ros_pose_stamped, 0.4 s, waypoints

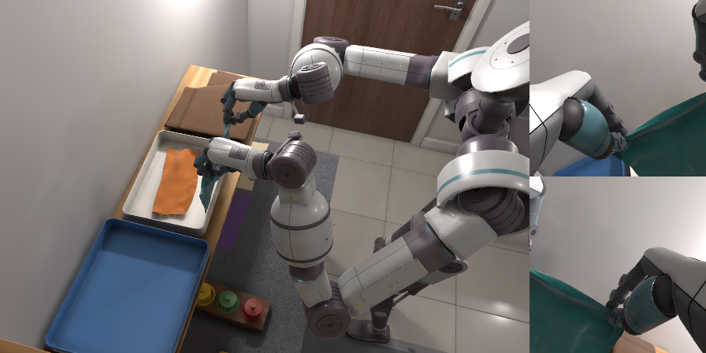R 669 83 594, 47 7 -88, 88 0 47, 0, tips 22 49 153, 33 64 155, 6 60 154. L 672 264 595, 47 -8 -88, -88 0 -47, 0, tips 19 -47 154, 29 -63 155, 5 -61 154. Base. Camera 420 898 1522, 10 -57 -82, -97 -23 4
right_pose: {position: {x: 0.6694, y: 0.0831, z: 0.5935}, orientation: {x: 0.680, y: 0.691, z: 0.198, w: 0.146}}
right_gripper: {position: 0.0000}
right_thumb: {thumb_x: 0.0218, thumb_y: 0.0488, thumb_z: 0.1534}
right_index: {index_x: 0.0333, index_y: 0.0641, index_z: 0.1546}
right_middle: {middle_x: 0.0059, middle_y: 0.0605, middle_z: 0.1536}
left_pose: {position: {x: 0.6716, y: 0.2641, z: 0.5946}, orientation: {x: -0.679, y: 0.691, z: -0.199, w: 0.146}}
left_gripper: {position: 0.0000}
left_thumb: {thumb_x: 0.0191, thumb_y: -0.0472, thumb_z: 0.1536}
left_index: {index_x: 0.0289, index_y: -0.0628, index_z: 0.1549}
left_middle: {middle_x: 0.0053, middle_y: -0.0614, middle_z: 0.1537}
base: {forward: 0.0000, left: 0.0000, turn_left: 0.000}

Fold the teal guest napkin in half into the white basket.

right_pose: {position: {x: 0.6151, y: 0.0779, z: 0.5729}, orientation: {x: 0.681, y: 0.691, z: 0.193, w: 0.145}}
right_thumb: {thumb_x: 0.0257, thumb_y: 0.0802, thumb_z: 0.1394}
right_index: {index_x: 0.0286, index_y: 0.0448, index_z: 0.1456}
right_middle: {middle_x: 0.0068, middle_y: 0.0513, middle_z: 0.1485}
left_pose: {position: {x: 0.6168, y: 0.2610, z: 0.5749}, orientation: {x: -0.679, y: 0.691, z: -0.199, w: 0.146}}
left_thumb: {thumb_x: 0.0253, thumb_y: -0.0799, thumb_z: 0.1397}
left_index: {index_x: 0.0287, index_y: -0.0406, index_z: 0.1451}
left_middle: {middle_x: 0.0065, middle_y: -0.0524, middle_z: 0.1490}
base: {forward: 0.0000, left: -0.0001, turn_left: 0.000}
